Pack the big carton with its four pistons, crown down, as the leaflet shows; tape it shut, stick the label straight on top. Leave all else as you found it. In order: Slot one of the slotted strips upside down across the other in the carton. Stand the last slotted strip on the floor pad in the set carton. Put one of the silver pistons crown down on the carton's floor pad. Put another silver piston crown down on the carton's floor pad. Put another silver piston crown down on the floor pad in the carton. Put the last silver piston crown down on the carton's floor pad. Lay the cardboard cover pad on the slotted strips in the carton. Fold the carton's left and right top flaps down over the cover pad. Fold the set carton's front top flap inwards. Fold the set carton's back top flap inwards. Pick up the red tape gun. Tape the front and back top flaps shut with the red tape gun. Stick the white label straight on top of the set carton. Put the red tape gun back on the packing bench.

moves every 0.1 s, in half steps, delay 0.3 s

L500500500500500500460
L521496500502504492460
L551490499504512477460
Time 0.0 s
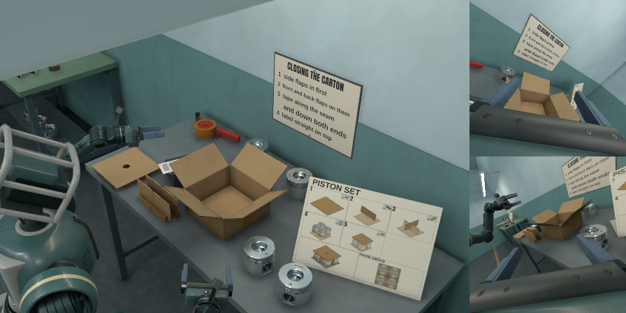C535 R480758486495507600599514504110e429791391 L435721614596506527527465410110e325765611

L570488498506518469500
L573488497508520465500e543518506
L573486497508520465500e561534502
L574486496505520466460e572540499
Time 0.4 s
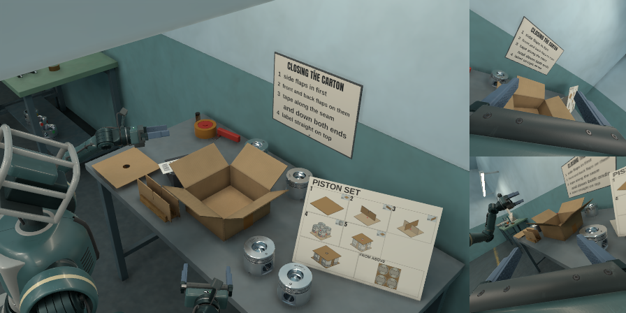C535 R480758486495507600599514504110e429791391 L444719613598493519516464408110e328764612

L570488498504522468460
L563488503504522472460
L547488515500522479460
L526492526494522490460
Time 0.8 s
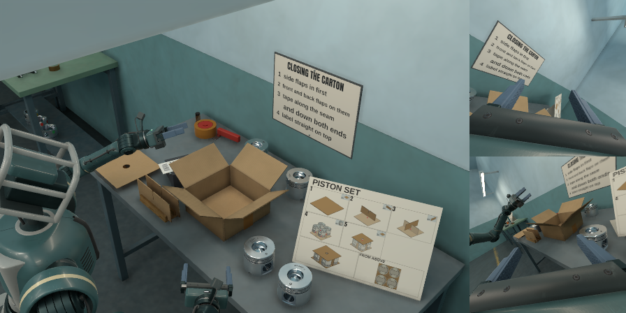C535 R480758486495507600599514504110e429791391 L458717613596471506496467406084e338769612

L511494541492524498466e492406526
L504494550489526503500e499420518
L503496557487530507500
L500502553489526512500
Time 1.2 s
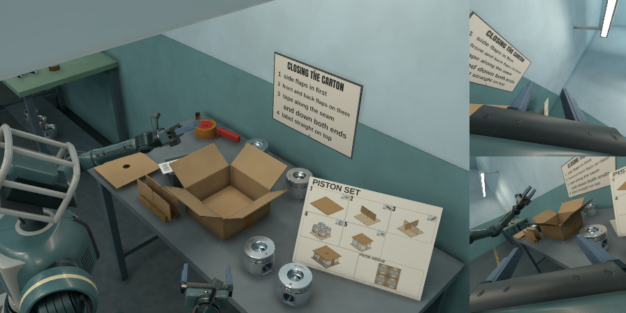C535 R480758486495506600599514504110e429791391 L467714618591459489474466410044e344755618

L498510540494518519500
L492520526500508525500
L488528516507498529500
L485532510510490531500
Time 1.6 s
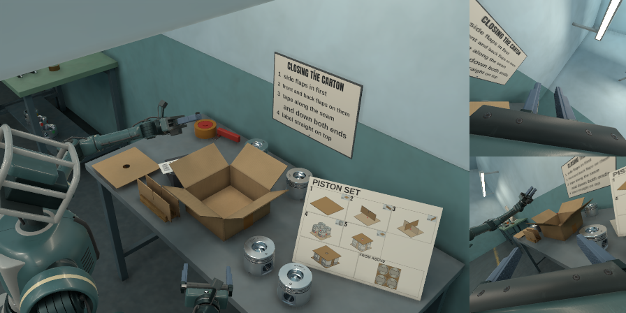C535 R480758486495507600599515504110e429791391 L467715629591466475462458418028e346745619

L484532507512488532500
L483532509512490532500
L483534509512490532500
L483536509512490532500
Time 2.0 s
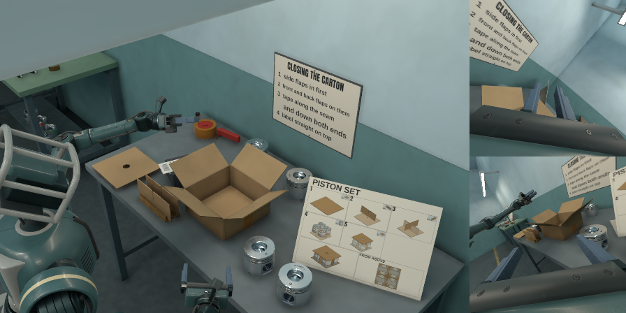C535 R480758486495506600599514504110e429791391 L464720631596486477473456414028e342741619

L482534508514490533500
L481534510513490535500
L480534512511488534500
L481534513512488532500
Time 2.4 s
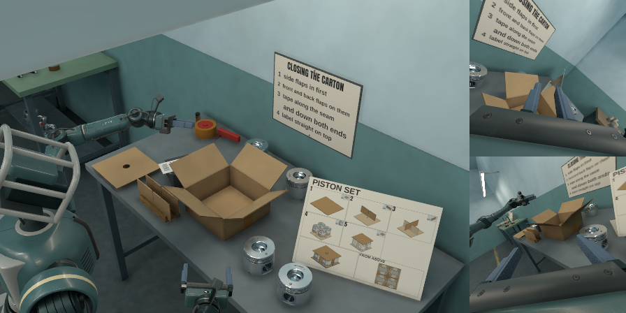C535 R480758486495506600599514504110e429791391 L461728633598510484490460409028e337736619

L480534512512490532500
L481534510514490533500
L480532512512490532500
L478532511512490532500
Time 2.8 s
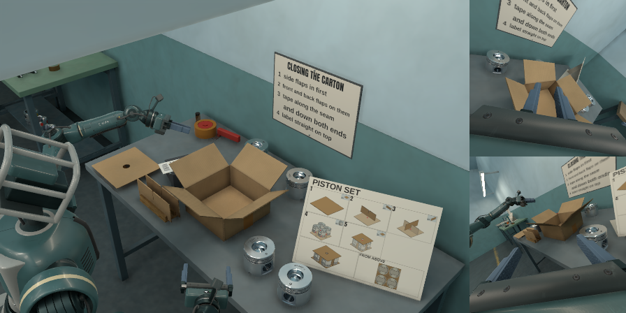C535 R480758486495506600599514504110e429791391 L457735636594534494506468406028e335734618

L478534511512490532500
L478532511514488533500
L477530512514488533500
L475530511512490532500
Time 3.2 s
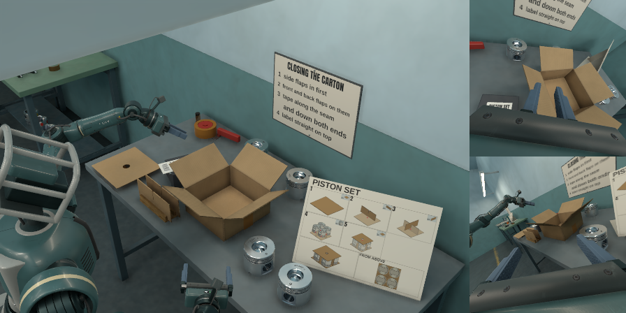C535 R480758486495507600599514504110e429791391 L452742638583555505520480404028e336733618

L476530510510490531500
L484520507508492523500e512486500
L494508503
L497502501501500503500
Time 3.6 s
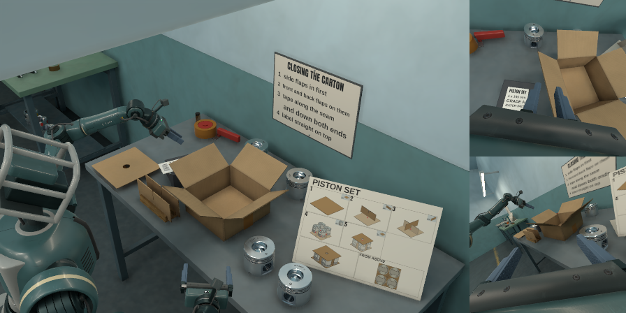C535 R480758486495507600599514504110e429791391 L447749641567572518531495405028e339731618

L500502500
hold
R500496500 L500496500
R500488500e500488500 L500488500e500486500
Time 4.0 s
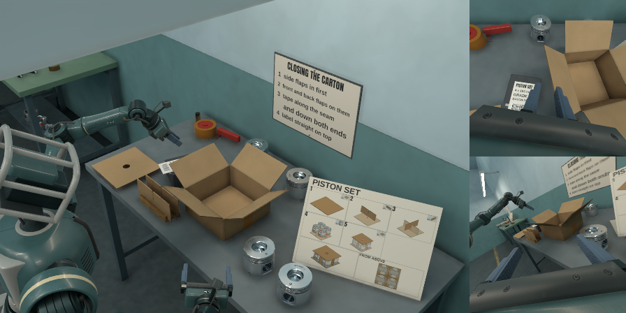C535 R480758486495507600599514504110e429791391 L445750641561577521533500406028e341729618

R500476500e498474499 L500474500e500472500
R500464500e497462501 L500462500e500462500
R500456500e500456500 L500456500e500458500
R500448500e504454500 L500450500e503454499
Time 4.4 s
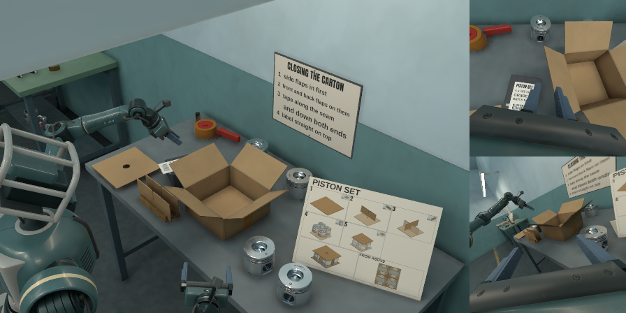C535 R480756486495507600599514504110e430790391 L445749641561577521533500406028e341728618

R500450500e505456498 L500450500e503456499
R500456500e503458499 L500454500e502458501
R500460500e500460500 L500458500e500460500
R500462500e497460501 L500462500e500460500
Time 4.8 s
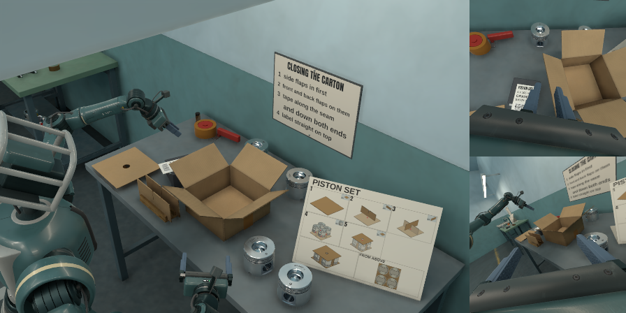C535 R480746486495507600599515504110e430781391 L445738641561577521533500406028e341719618

R500458500e500458500 L500458500e500458500
R500458500e500458500 L500460500e500458500
R500458500e500458500 L500460500e500458500
R500458500e500458500 L500458500e500458500
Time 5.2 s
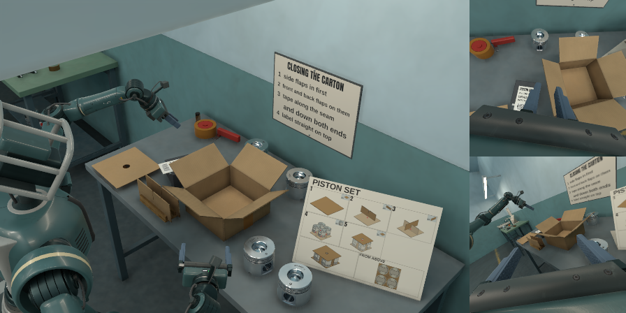C535 R480737486495507600599515504110e430772391 L445729641561577521533500406028e341710618

R500458500e500458500 L500458500e500458500
R500458500e500458500 L500458500e500458500
R500462500e497460501 L500462500e500460500
R500460500e499460502 L500460500e500458500
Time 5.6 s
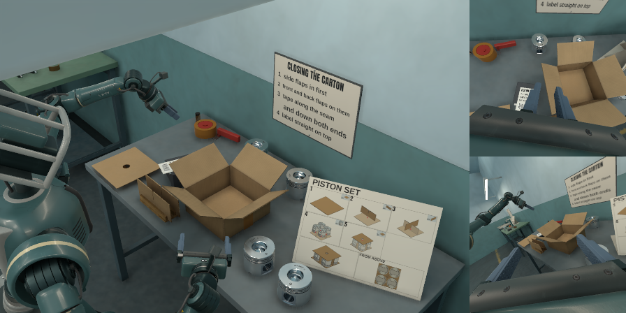C535 R480727486495507600599515504110e430763391 L445720641561577521533500406028e341701618

R500458500e500458500 L500456500e500456500
R500458500e500458500 L501458498e500458500
R500462500e498458499 L500462500e500460500
R500470500e495464502 L500470500e497462501
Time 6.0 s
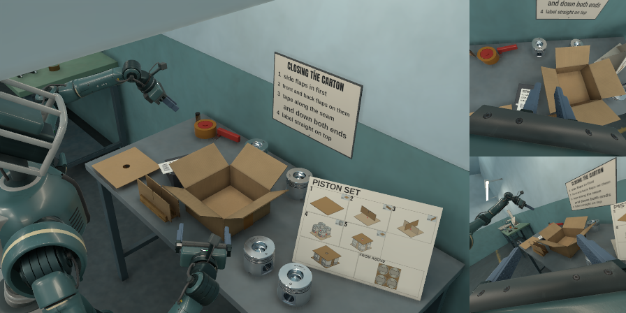C535 R480719486495507600599515504110e430754391 L445711641561577521533500406028e341692618

R500480500e495474502 L500480500e497472501
hold
hold
hold
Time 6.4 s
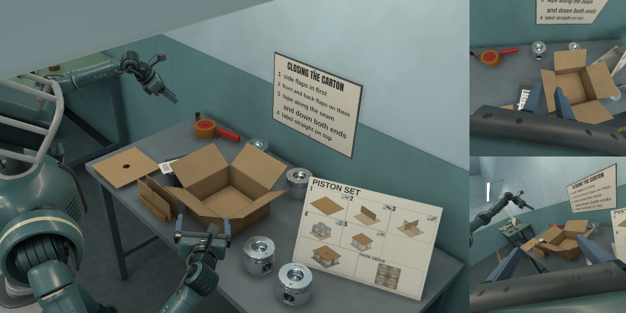C535 R480711486495507600599514504110e430745391 L445703641561576521533500406028e341683618

hold
hold
R500498500 L488532489501516503500
L474568476502532505500
L467586472502538505500
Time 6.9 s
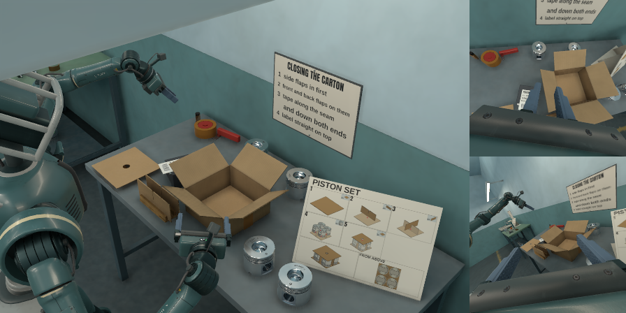C535 R480711486495507600599514504110e429744391 L445703641561577521533500406028e341682618

L470584472502540505500
L470584472502540505500
L470584472502538505500
L470584472501538507500
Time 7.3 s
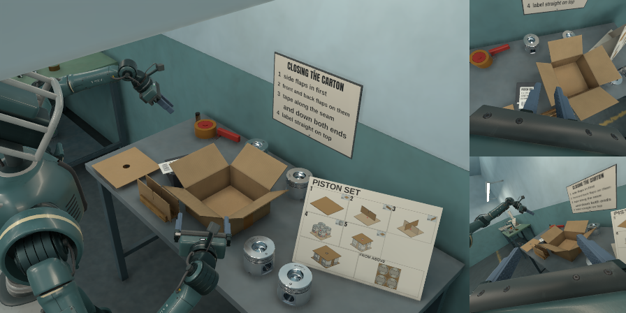C535 R480711486495507600599514504110e429744391 L441715637561578511515502401028e335686618

L470582472501538507500
L471584474502540505500
L470586476502540505500
L470584476502538505500
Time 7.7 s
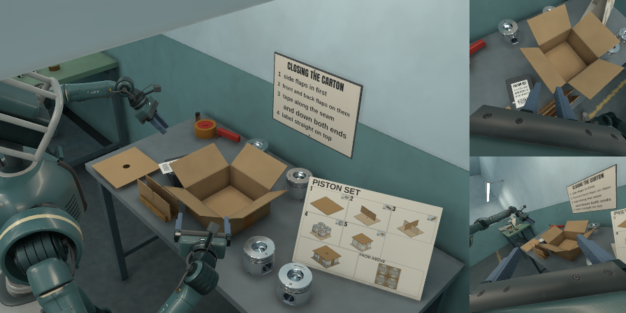C535 R480710486495507600599514504110e429744391 L435733631558581494486503401028e330690617

L471586474502538505500
L472586477502538505500
L474584481502538505500e529504509
L479576484502534505500e534502510
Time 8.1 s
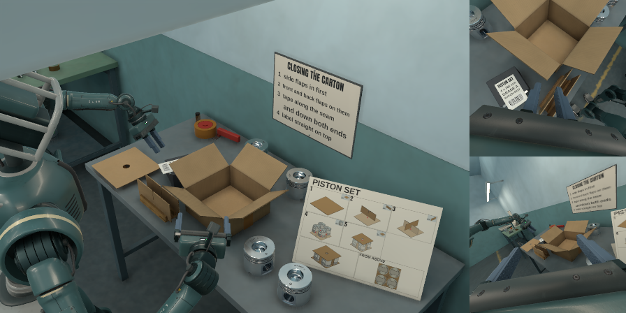C535 R480710486495507600599514504110e429744391 L428752626551584479458503409028e329692617

L485562487502528505500
L487554490501526503500
L488548493501522503500
L493530496501512503500
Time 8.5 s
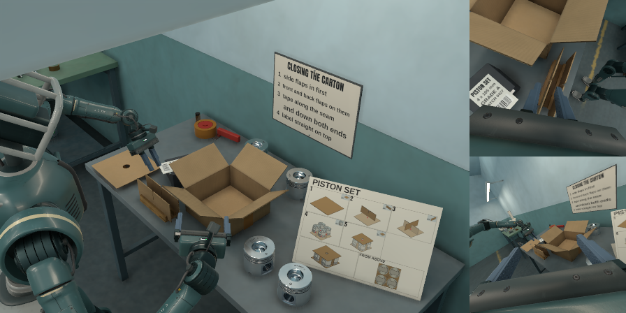C535 R480710486495507600599514504110e429744391 L423769622540586467436501424028e335693618

hold
hold
hold
hold
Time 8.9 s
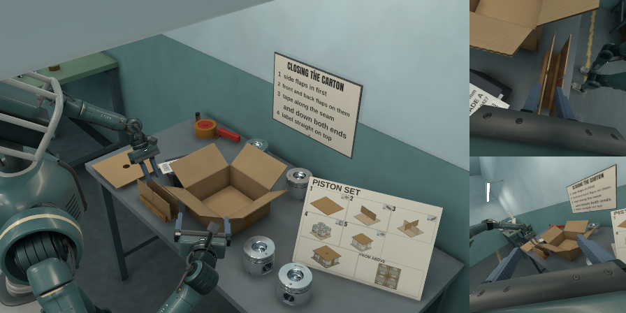C535 R480711486495507600599515504110e429744391 L421779620533587462425500434028e341695619

L511516497
L522532494500498500500
L517542494
L505540498
L500540500
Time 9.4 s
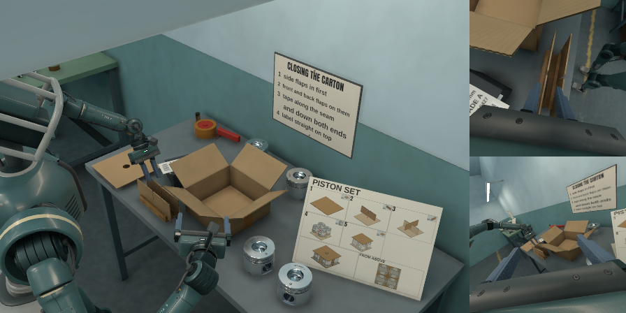C535 R480710486495506600599514504110e429744391 L422780620533587462425500434028e342696619

L500538500
L500524500
hold
hold
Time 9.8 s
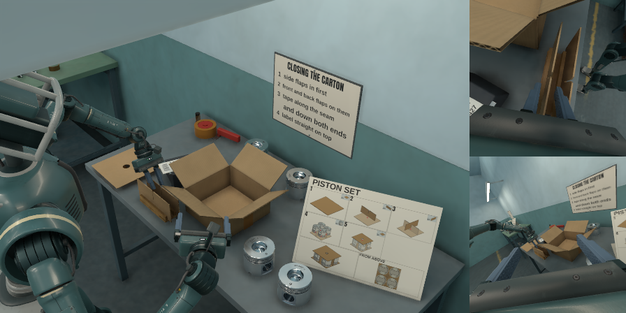C535 R480710486495507600599514504110e429744391 L424789619533587463425500434028e347699619

L500500500500500500472
hold
hold
hold
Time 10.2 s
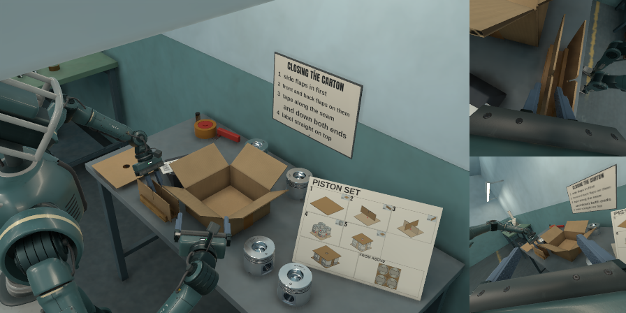C535 R480710486495507600599514504110e429744391 L424792619533587463425500434028e349700619

hold
hold
hold
hold
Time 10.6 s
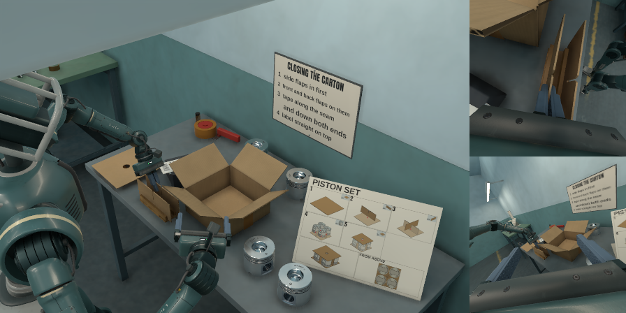C535 R480710486495507600599514504110e429744391 L424792619533587463425500434003e349700619

hold
Le494508499
Le488516498
Le486520497
Le484520496
Le489520496
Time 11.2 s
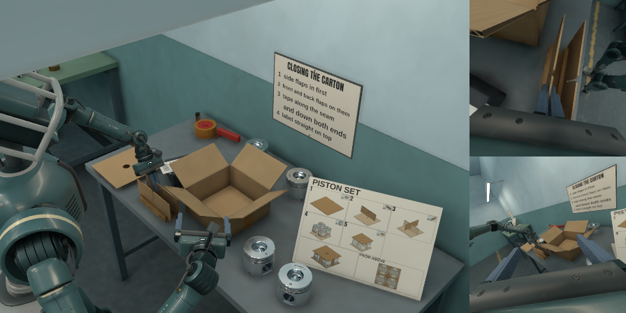C535 R480711486495506600599515504110e429744391 L424792619533587463425500434002e348702619

Le487520495
Le487522495
Le485522494
Le490520494
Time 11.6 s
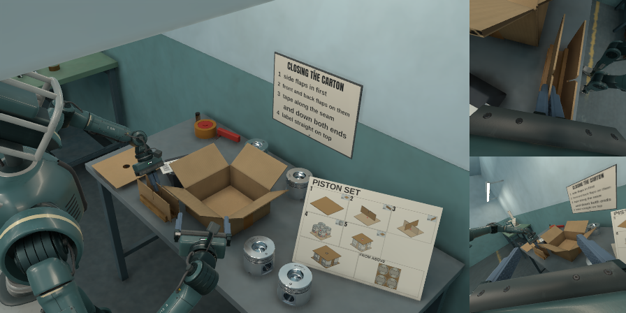C535 R480710486495507600599514504110e429744391 L424792619533587463425500434002e345705618

L501500498e491524492
Le492524493
Le491522492
Le491524492
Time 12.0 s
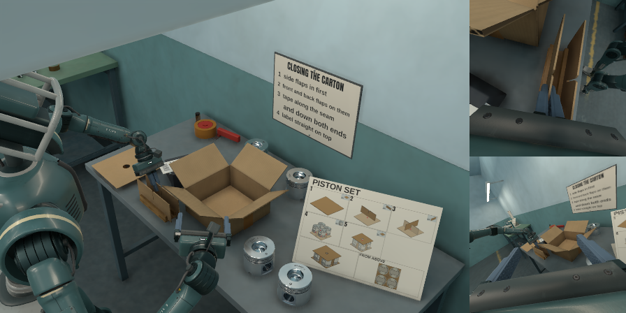C535 R480710486495507600599514504110e429744391 L424792619533587463425500434002e343710617

Le491526491
Le492530489
Le491528488
Le492532486
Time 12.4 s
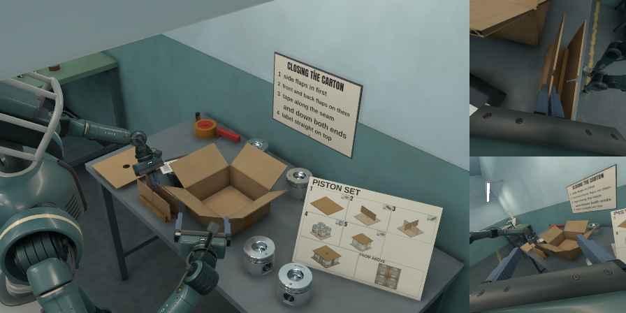C535 R480711486495507600599515504110e429744391 L424792619533587463425500434002e341715616

Le493534484
Le496526486
hold
hold
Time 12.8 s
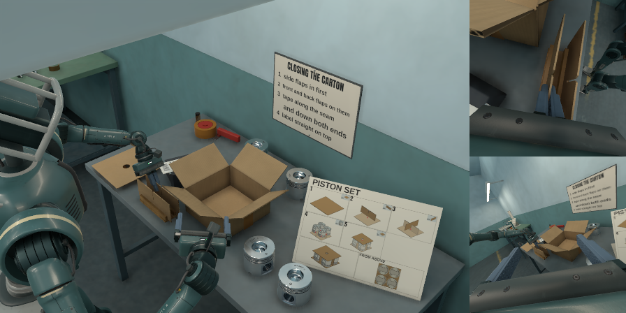C535 R480711486495506600599515504110e429744391 L424792619533587463425500434002e339721613

hold
R497510505500502516460 L495474504
R495518509503504531460 L488452514
R494522510504506539460 L473454531
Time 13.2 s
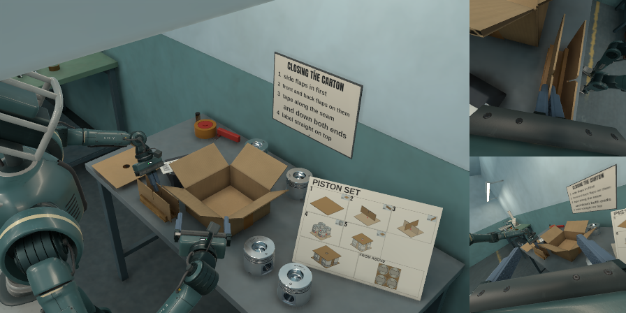C535 R480710486495507600599514504110e429744391 L424792619533587463425500433002e339725611

R493522512504506539460 L462466543
R493522512504506539460 L467456534
R494520510504504539460 L479438520497498501500
R494522510504504539461 L474434522489494503500
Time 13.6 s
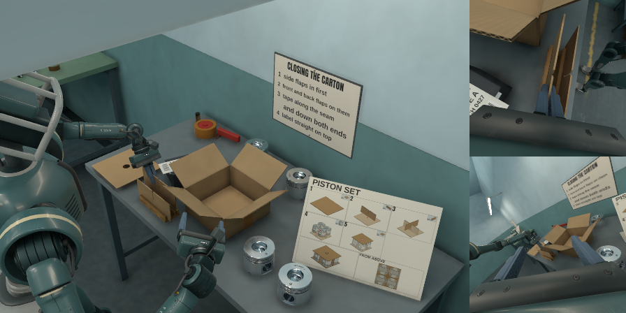C535 R479714488497504600593536501085e427745390 L420784623533587463425500434002e336720613

R496522511502506538500 L464440531479488504500
R493522512502506538500 L475436509472484505500
R494522510502506538500 L496426475469482506500
R497522510504504539500 L521426443468482507500
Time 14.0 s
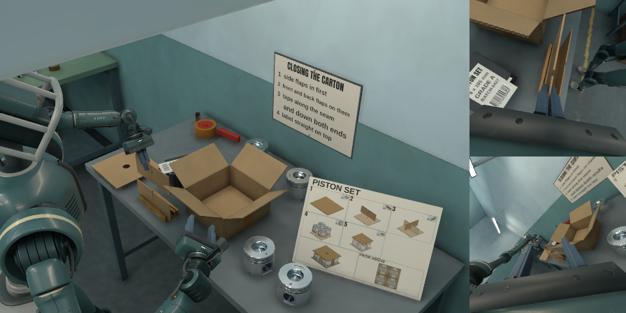C535 R478720491501501600577564499045e423746389 L412771630533584458429493430002e331710615

R496522511504504539500 L539430426466480508500
R496522511504506539500 L550438416466480508500
R494522510502506538500 L553442413467480506500
R494522510502506538500 L556446412467480506500
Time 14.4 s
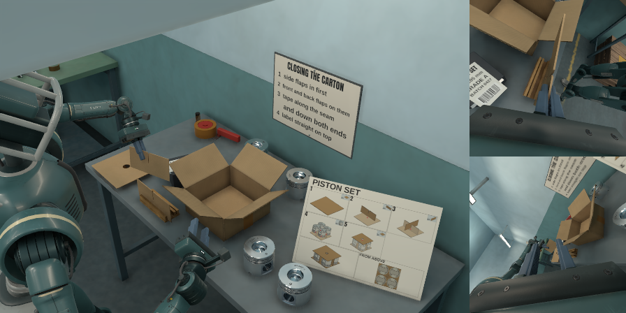C535 R477724493504499600558581498033e422746388 L414757622536576446438476425002e329706615

R493522512504504539500 L559450412467480506500
R494522510504504539500 L560454410465480505500
R497522510502506538500 L560456410465480505500
R494522510501504535500 L559458412467480506500
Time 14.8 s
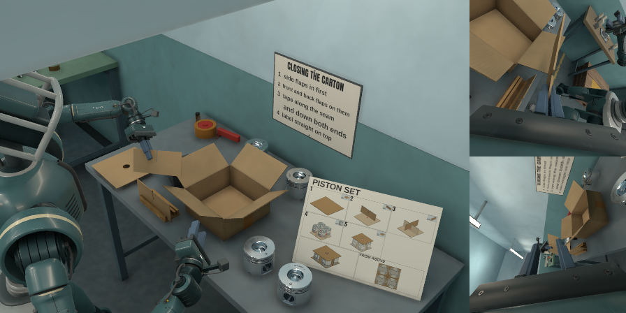C535 R476729495509499600533594498033e420745387 L426745604541563434451454426002e331708616

R495520509503504531500 L562460411466480508500
R499512506503504520500 L563462412466480508500
L562466411467480506500
R500500500 L562468411468480507500
